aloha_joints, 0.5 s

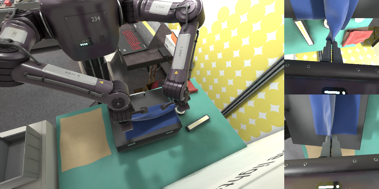R joints 104 7 -118 80 -62 32 81, 471 18 218, -22 12 -97, 97 -8 -23, 2. L joints 109 27 -138 85 -81 11 42, 491 341 202, -17 46 -87, -97 8 23, 2. Torso joints 812. Base. Camera 743 -65 848, -50 30 -82, 44 90 6
[1.898, 0.469, -2.408, 1.482, -1.415, 0.193, 0.731, 0.02, 1.815, 0.119, -2.058, 1.403, -1.089, 0.560, 1.414, 0.02, 0.812, 0.000, 0.000, 0.000]

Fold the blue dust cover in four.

[1.728, 0.298, -2.448, 1.133, -1.408, 0.325, 0.564, 0.00, 1.684, -0.049, -2.213, 1.006, -1.086, 0.784, 1.215, 0.00, 0.812, 0.000, 0.000, 0.000]
